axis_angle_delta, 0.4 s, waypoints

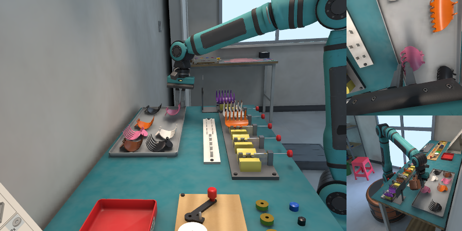R 461 -477 72, 10 -2 -99, 89 -44 10, 8. Camera 827 580 365, -29 -91 -29, -95 32 -5

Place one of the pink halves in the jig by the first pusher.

position: -0.8 9.4 7.6; rotation: 0.07 0.30 0.95 21.0; gripper: 0.0
